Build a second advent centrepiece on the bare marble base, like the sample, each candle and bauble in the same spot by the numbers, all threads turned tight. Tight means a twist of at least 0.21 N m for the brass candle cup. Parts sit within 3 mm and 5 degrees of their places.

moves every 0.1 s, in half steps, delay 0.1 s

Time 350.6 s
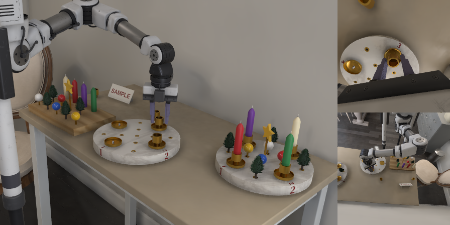C521 R498630551500600500600500503036e428547603

R500500500500474500500
R500500500500496500500
R500500500500500500464
hold
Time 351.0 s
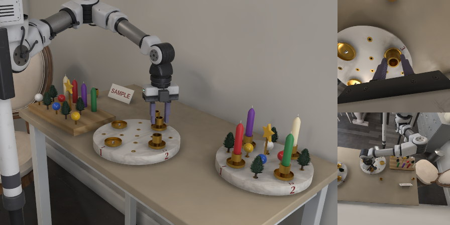C521 R498631551500600500595500532036e428546603

hold
hold
hold
hold
R502500501500508500500
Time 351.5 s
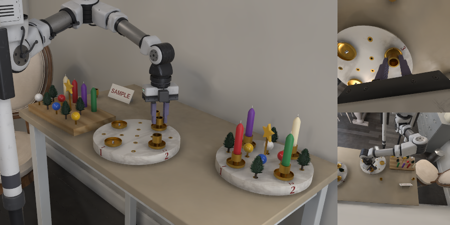C521 R497631551500600500595500531028e428546603

R502500501500546500500
R502500501501590498500
R502498501501614498500
R502498501501618498500
